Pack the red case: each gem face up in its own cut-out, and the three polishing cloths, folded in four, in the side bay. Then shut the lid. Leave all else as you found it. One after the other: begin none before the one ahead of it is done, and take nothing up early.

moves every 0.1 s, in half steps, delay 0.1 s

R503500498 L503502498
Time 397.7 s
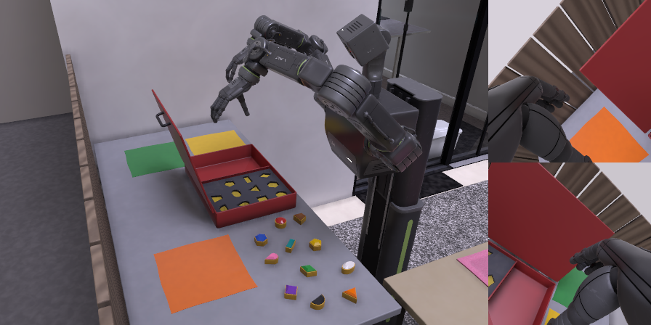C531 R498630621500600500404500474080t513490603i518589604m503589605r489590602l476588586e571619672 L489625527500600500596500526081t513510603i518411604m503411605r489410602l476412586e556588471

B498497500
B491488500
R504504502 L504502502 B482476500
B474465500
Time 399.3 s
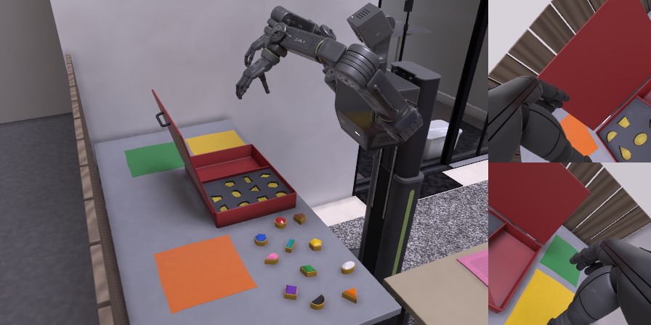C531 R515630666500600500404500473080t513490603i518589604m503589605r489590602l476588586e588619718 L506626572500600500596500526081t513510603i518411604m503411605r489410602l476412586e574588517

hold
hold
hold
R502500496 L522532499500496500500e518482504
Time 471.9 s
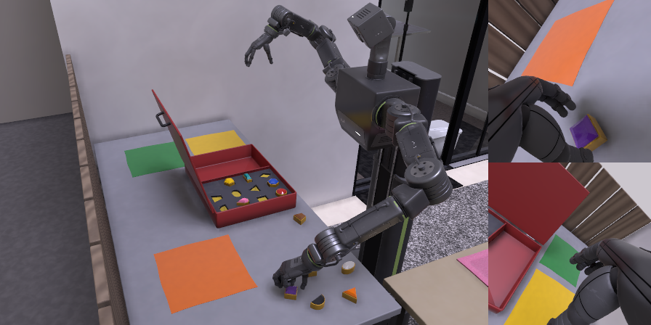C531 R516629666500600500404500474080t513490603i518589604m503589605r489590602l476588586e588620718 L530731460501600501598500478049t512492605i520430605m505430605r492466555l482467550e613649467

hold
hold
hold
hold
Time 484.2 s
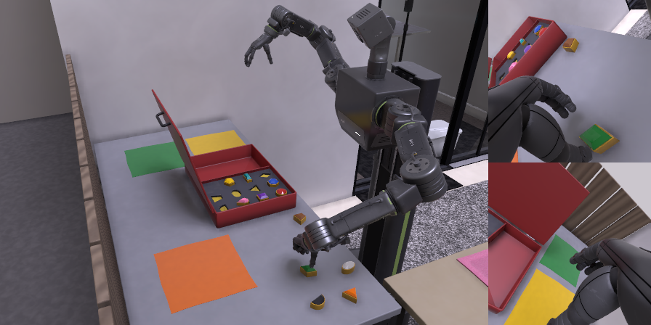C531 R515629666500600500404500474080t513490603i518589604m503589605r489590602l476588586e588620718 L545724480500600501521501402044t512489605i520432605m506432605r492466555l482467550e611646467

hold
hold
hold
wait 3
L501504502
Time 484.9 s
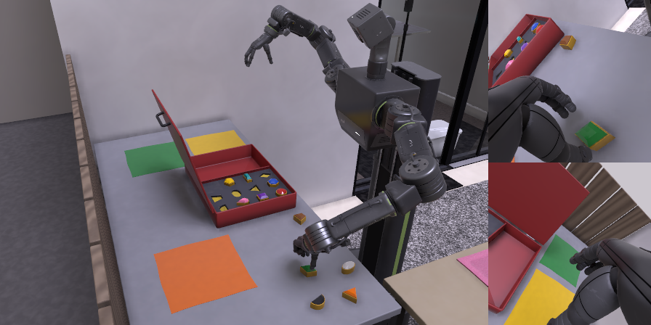C531 R516629666500600500404500474080t513490603i518589604m503589605r489590602l476588586e588620718 L545725480500600500521500402044t512489605i520432605m506432605r492466555l482467550e611646467

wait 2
L500526503
L500548503501502502500
L500560503
L501558502
L501542502
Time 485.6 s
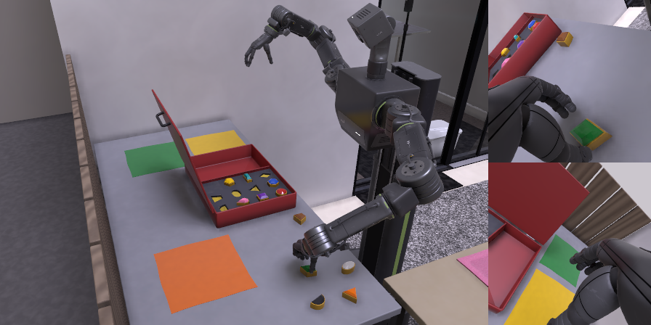C531 R516629666500600500404500474080t513490603i518589604m503589605r489590602l476588586e588620718 L545731481500600500520500402044t512489605i520432605m506432605r492466555l482467550e608649468

L501526502
hold
hold
hold
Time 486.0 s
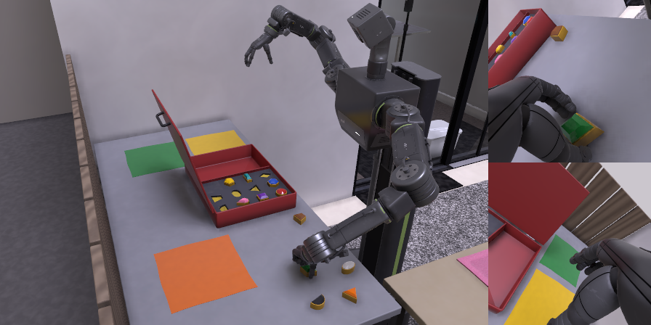C531 R516629666500600500404500474080t513490603i518589604m503589605r489590602l476588586e588620718 L545734481500600500520500402044t512489605i520432605m506432605r492466555l482467550e607650468

Lt501497500i500503500m500503500
Lt501495500i500505500m500505500
Lt500495500i500505500m500505500
Lt500495500i500505500m500505500
Lt500496500i500505500m500505500
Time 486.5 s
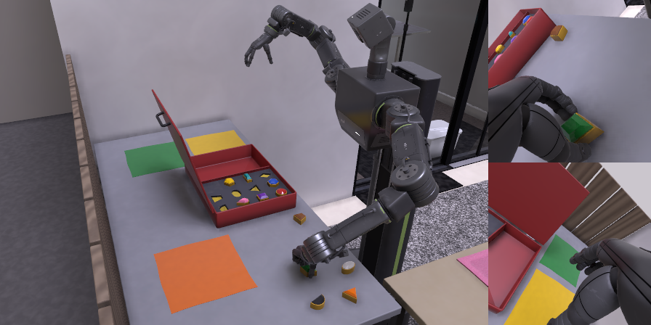C531 R516629666500600500404500474080t513490603i518589604m503589605r489590602l476588586e588620718 L545734481500600500520500402035t513485605i520437605m506437605r492466555l482467550e607650468

Lt500496500i500505500m500505500
Lt500495500i500505500m500505500
Lt500500499i500505500m500505500
Lt500494499i500502499m500502499
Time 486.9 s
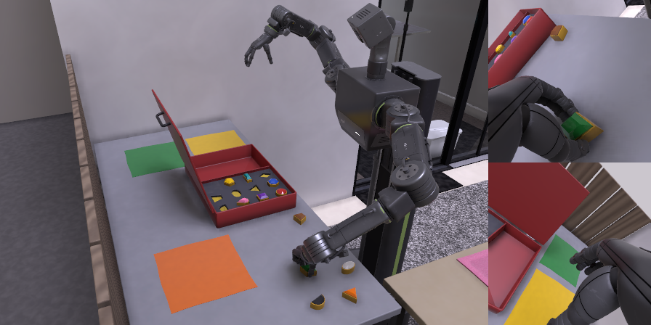C531 R516629666500600500404500474080t513490603i518589604m503589605r489590602l476588586e588620718 L545734481499600500520500402027t513482605i520442606m506442606r492466555l482467550e607650468

Lt501487497i500503499m499503498r499500498l500500498
Lt502482495i499505498m499505497l501500498
Lt501484496r500500497
Li499508498m500508498l501500498
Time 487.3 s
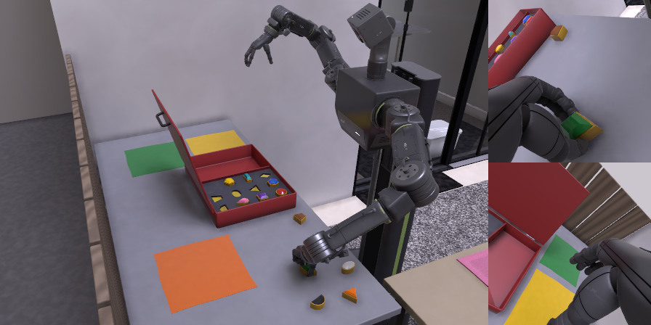C531 R516629666500600500404500474080t513490603i518589604m503589605r489590602l476588586e588620718 L545734481499600500520500402025t513479604i520442605m505442605r491466553l482467548e607650468

Lt501486497i499509498r500500498
Lr500500498l500500498
hold
Lr500500498l500500498
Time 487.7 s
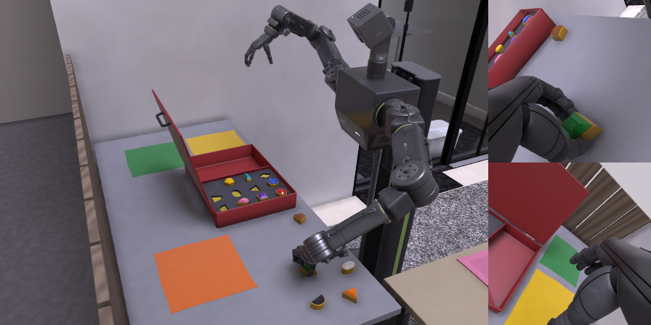C531 R516629666500600500404500474080t513490603i518589604m503589605r489590602l476588586e588620718 L545734481500600500520500402025t513480604i519443605m505442605r492467551l482467546e607650468

L501500502
L499480506
L498456514i499507498r500499498l500499499
L493432535e520466493
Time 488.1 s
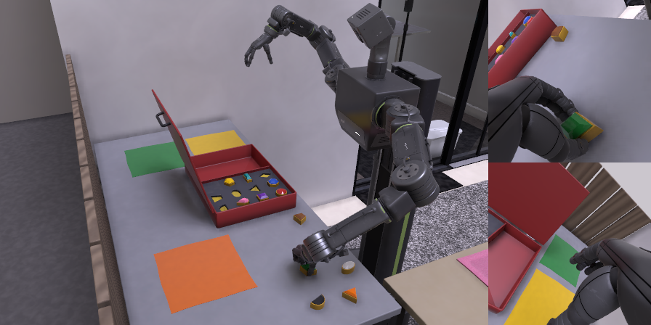C531 R516629666500600500404500474080t513490603i518589604m503589605r489590602l476588586e588620718 L545732481499600500520500402025t513480604i519443605m505442605r492466549l482467544e608649468

L490420557
L483418582500498500500
L481424599502496499500
L477434611502490499500r499499499l500499499
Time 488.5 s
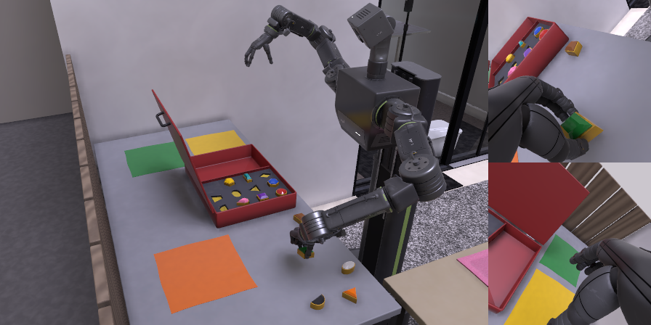C531 R516629667500600500404500474080t513490603i518589604m503589605r489590602l476588586e588620718 L542719492499600500521500402025t513480604i519443605m505442605r492466548l482466544e611644467

L477444617502486499500
L476452622502480499500e481474504
L475458625502476499500e466470508
L475464628500474500500
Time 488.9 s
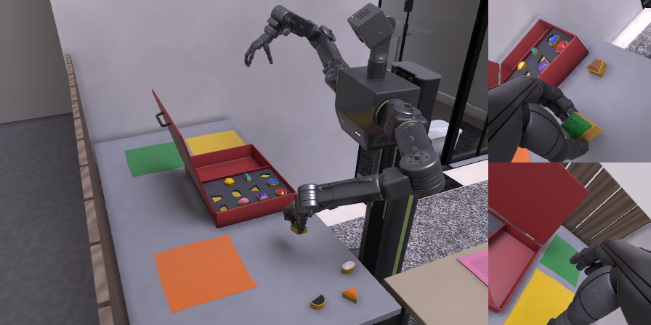C531 R516629667500600500404500474080t513490603i518589604m503589605r489590602l476588586e588620718 L539711509500600499530499405025t513480604i519443605m505443605r491465547l482465543e608640467

L474468631501472502500
L474474631501470502500
L474478631503468500500e434474521
L474482633503466500500e418470533
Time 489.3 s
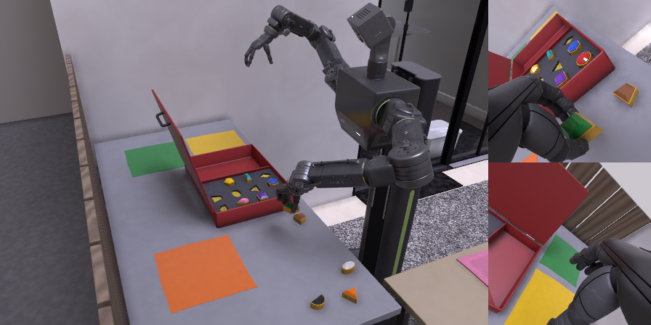C531 R516629667500600500404500474080t513490603i518589604m503589605r489590602l476588586e588620718 L534706529501600499544499410025t513480604i519443605m505443605r491465547l482465543e599635470

L472484635503464500500
L472488635501464502500
L472492635501466502500
L474496636502466503500
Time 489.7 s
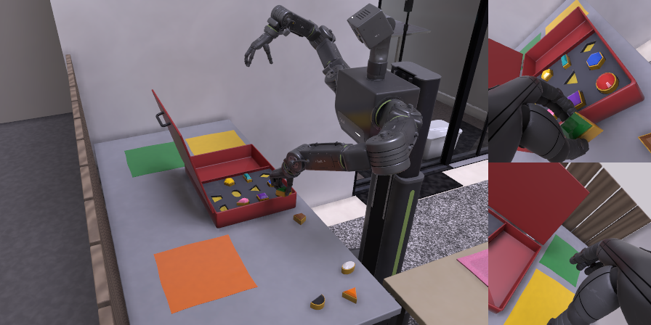C531 R516629667500600500404500474080t513490603i518589604m503589605r489590602l476588586e588620718 L530704549501600499560498420025t513480604i519443605m505443605r491465547l482465543e585629477

L474500636502468503500
L472504635502468503500
L472508635502470503500
L470514634502470503500
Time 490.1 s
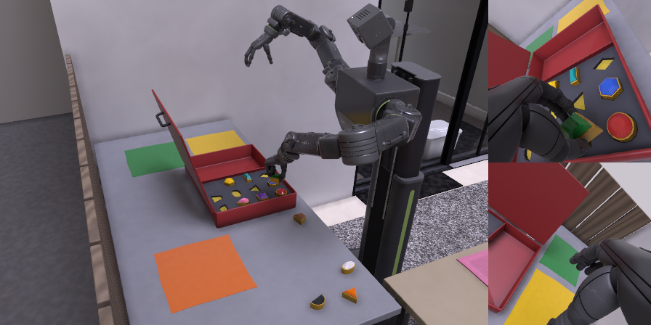C531 R516629667500600500404500474080t513490603i518589604m503589605r489590602l476588586e588620718 L526703567501600499571498429025t513480604i519443605m505443605r491465547l482465543e573631485

L472522635501474502500
L473530632501476502500t500485496m500507497r500499500e415548614
L473540629501482502500e425548617
L476554622
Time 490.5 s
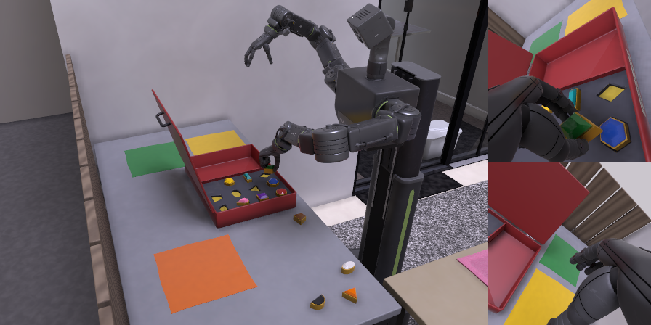C531 R515630667500600500404500474080t513490603i518589604m503589605r489590602l476588586e588620718 L521707589501600499580498440025t512480604i519443605m506442605r491464547l482465543e555639505

L479566610501492502500
L486572582
L492572553501498502500
L496554528
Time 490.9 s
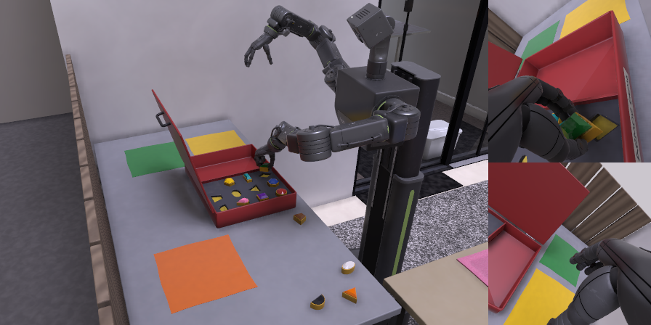C531 R515630667500600500404500474080t513490603i518589604m503589605r489590602l476588586e588620718 L519717603501600500582499443025t512480604i519443605m506442605r491464547l482465543e550648519

L498534511
hold
hold
hold
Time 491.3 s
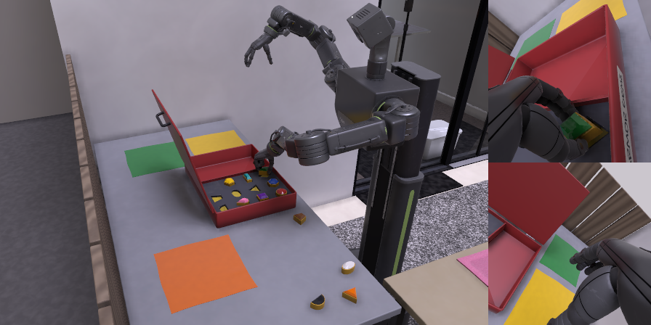C531 R515630667500600500404500474080t513490603i518589604m503589605r489590602l476588586e588620718 L518721605501600500582499443025t512480604i519443605m506442605r491464547l482465543e549652521

hold
hold
hold
L503500498
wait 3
Lt502485497i500507499
L502502499500496500500
L502504499500494500500
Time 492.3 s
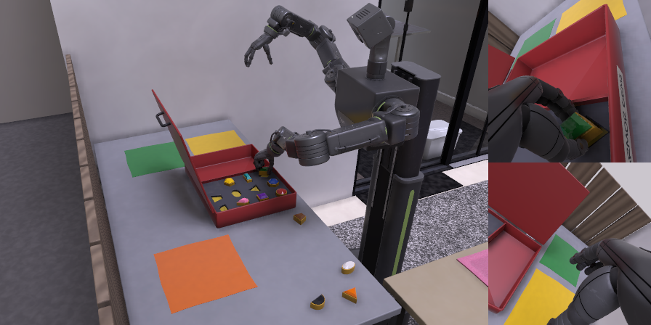C531 R515630667500600500404500474080t513490603i518589604m503589605r489590602l476588586e588620718 L518721605501600500582499443025t512480604i519443605m506442605r491464547l482465543e549652521

L502508499
L502510499
L503510498
L503510498
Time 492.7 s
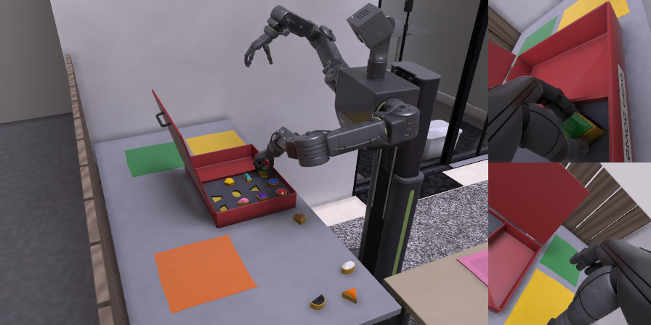C531 R515630667500600500404500474080t513490603i518589604m503589605r489590602l476588586e588620718 L518721605501600500583499445025t512480605i520443605m506442605r491464547l482465543e549653521

L503510498
L503510500
hold
hold
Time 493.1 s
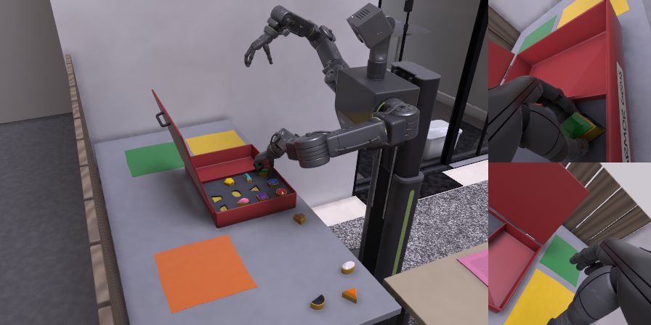C531 R515630667500600500404500474080t513490603i518589604m503589605r489590602l476588586e588620718 L518723605501600500583499445025t513480605i520443605m506442605r491464547l482465543e550654521

hold
hold
L503500498t501488497i499505498m499505498
L503498498t500496499i500502499m500502499
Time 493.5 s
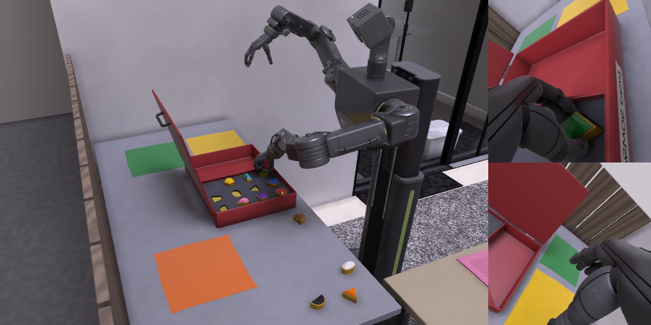C531 R515630667500600500404500474080t513490603i518589604m503589605r489590602l476588586e588620718 L518723605501600500583499445025t513480605i520443605m506442605r491464547l482465543e550654521

Lt500501500i500499500m500499500e498490501
Lt500501500i500499500
Lt500502500i500498500m500498500
Lt500502500i500498500m500498500
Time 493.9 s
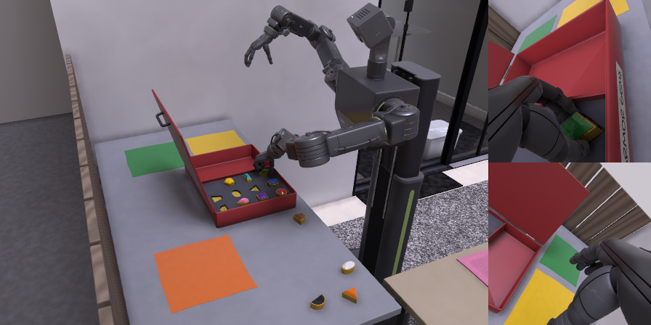C531 R515630667500600500404500474080t513490603i518589604m503589605r489590602l476588586e588620718 L518723605501600500583499445029t512483605i520441605m506441605r491464547l482465543e549653522

Lt500503500i500496500m500496500
Lm500498500r500500501l500500501
Lt500501500r500503503l501502502
Lr500502505l500502504
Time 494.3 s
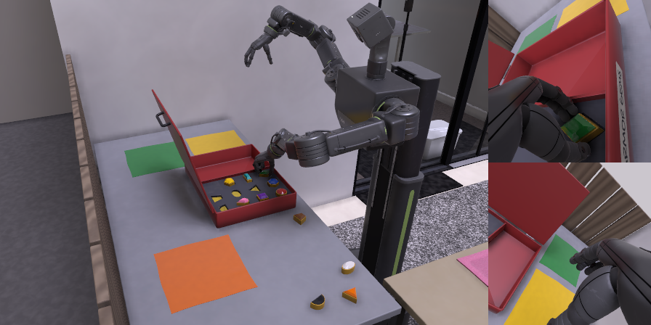C531 R515630667500600500404500474080t513490603i518589604m503589605r489590602l476588586e588620718 L518723605501600500583499445035t512485605i520437605m506438605r491465548l482466544e549653522

L502496496t500499500r500501503l500501503
L506478491r500500502
L509458478r500500502l501500501
L518440454l501500501
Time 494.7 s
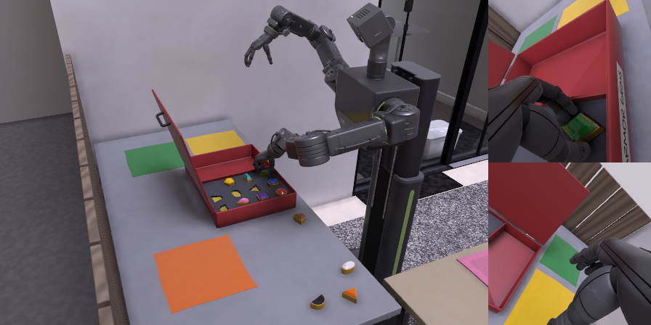C531 R515630667500600500404500474080t513490603i518589604m503589605r489590602l476588586e588620718 L519720604501600500583499445034t512484605i520437605m506438605r491467552l482467547e550651520

L528432430r500500502l500500501
L536436404r500500502l500500501e537440406
L543446389l500500501
L545456380l500500501
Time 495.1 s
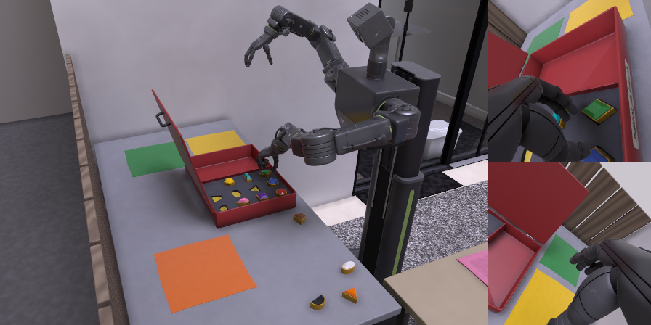C531 R515630667500600500404500474080t513490603i518589604m503589605r489590602l476588586e588620718 L523710592500600500583500445034t512484605i520437605m506438605r492467555l482467548e554644507

L547464376r500500501l500500501
L551470373e590464386
L551476373l501500501e599464392
L551482370e613470394
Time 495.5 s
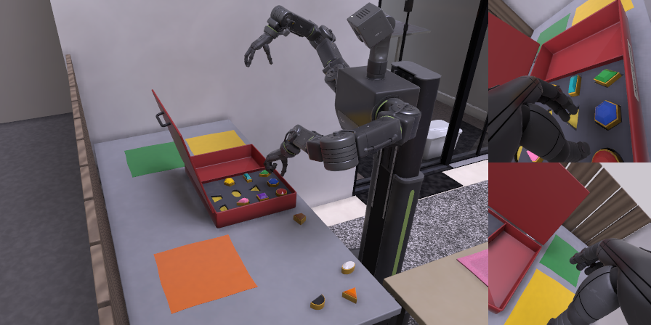C531 R515630667500600500404500474080t513490603i518589604m503589605r489590602l476588586e588620718 L529706575500600500583500445034t512484605i520437605m506438605r492467555l482467549e563640494

L551484370t500503500i500498500m500497500e622472405
L551488370t500508500i500493500m500492500e636480408
L550492372i500493500e641486421
L550494372500498500500e651492431
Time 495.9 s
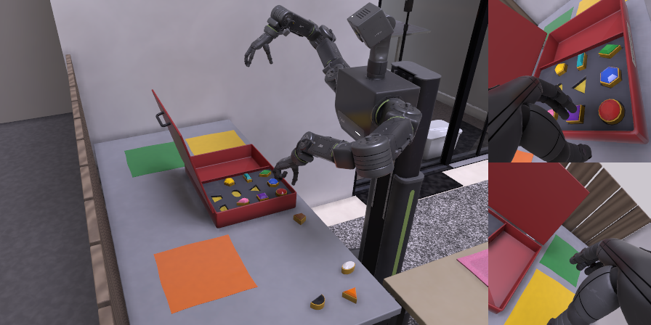C531 R516629667500600500404500474080t513490603i518589604m503589605r489590602l476588586e588620718 L537703553500600500583500445046t512490605i520431605m506431605r492467556l482467550e586635475

L550496372e659508443
L550498372e668518451
L550498372e669536467
L550502369e669540483
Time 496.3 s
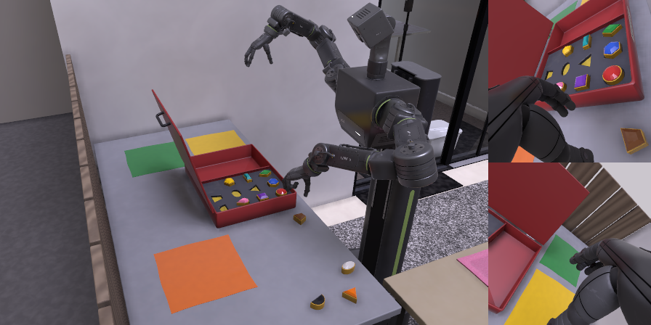C531 R516629667500600500404500474080t513490603i518589604m503589605r489590602l476588586e588619718 L544701534500600500584500446050t512492605i520430605m506430605r492467556l482467550e611637467

L550504369
L550504369
L550506369
L550506369
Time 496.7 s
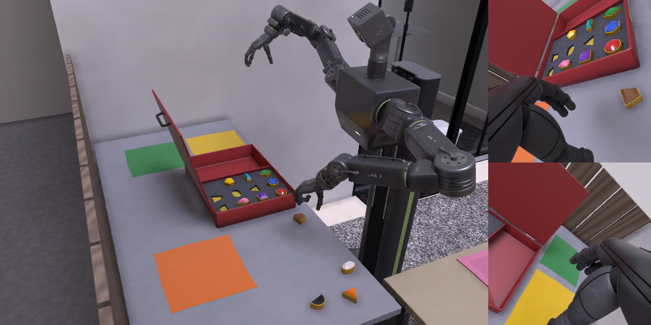C531 R516629667500600500404500474080t513490603i518589604m503589605r489590602l476588586e588620718 L551701514500600500584500446050t512492605i520430605m506430605r492467556l482467550e634643467

L550508369
L550510369e590526528
L550512369e575526527
L550512369e561524525
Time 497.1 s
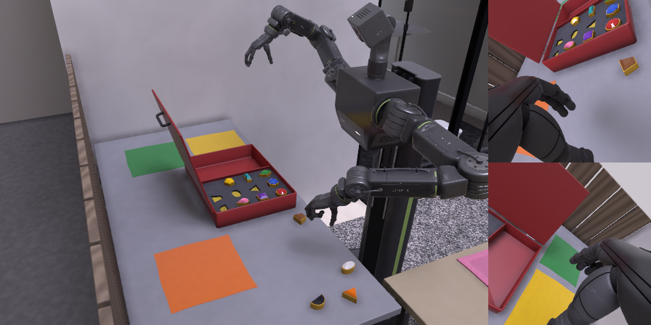C531 R516629667500600500404500474080t513490603i518589604m503589605r489590602l476588586e588620718 L558702495500600500584500446050t512492605i520430605m506430605r492467556l482467550e649647471

L548514370e548522522
L548516370
L550518372
L550522372500498500500
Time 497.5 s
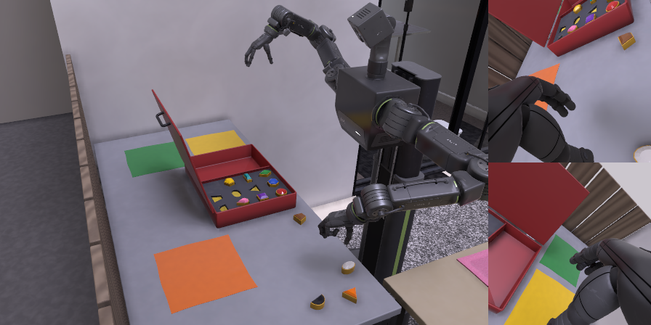C531 R516629667500600500404500474080t513490603i518589604m503589605r489590602l476588586e588620718 L566703475500600500584500446050t512492605i520430605m506430605r492467556l482467550e655650474

L547524376
L541528390
L535530412
L522524442497500500500
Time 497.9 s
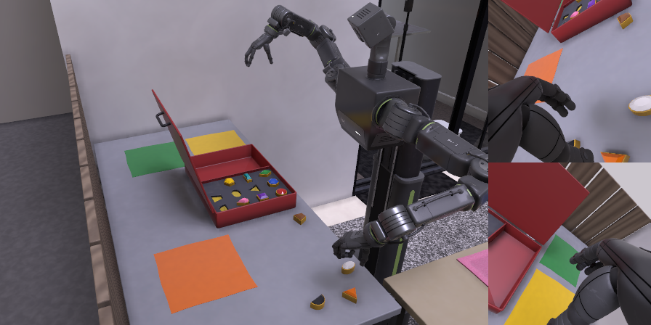C531 R516629666500600500404500474080t513490603i518589604m503589605r489590602l476588586e588620718 L571706459499600501584501446050t512492605i520430605m506430605r492467556l482467550e656650474

L512516469
hold
hold
hold
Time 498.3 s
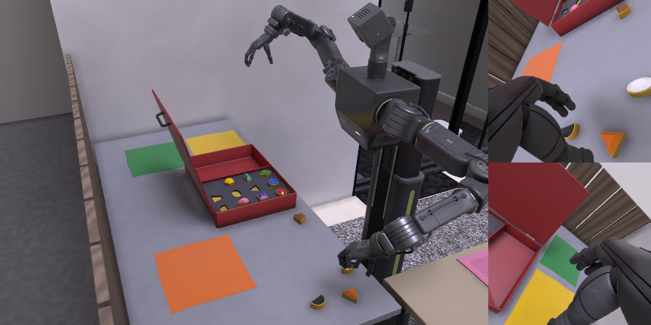C531 R516629666500600500404500474080t513490603i518589604m503589605r489590602l476588586e588620718 L573708454500600500584500446050t512492605i520430605m506430605r492467556l482467550e655650473

hold
hold
hold
L501506502
L500506503
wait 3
L500520503500488500500
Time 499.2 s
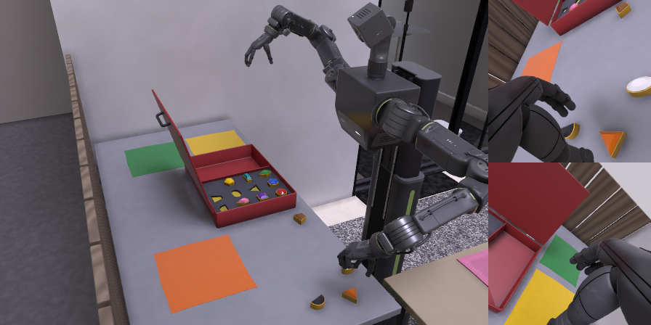C531 R516629666500600500404500474080t513490603i518589604m503589605r489590602l476588586e588620718 L573709454500600500584500446050t512492605i520430605m506430605r492467556l482467550e655650473

L498536504500476500500e513510508
L499552506500464500500
L498556507500460500500
L498558507500458500500
